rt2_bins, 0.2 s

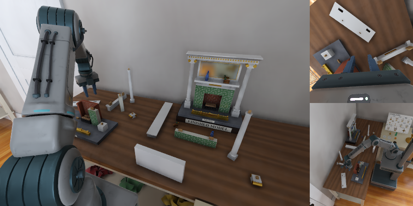R 565 390 120, 5 8 -100, 90 -43 1, 39. Base. Camera -16 -258 525, 79 33 -52, 37 -93 -2

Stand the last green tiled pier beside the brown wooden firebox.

0 146 98 136 124 132 105 166 128 128 128
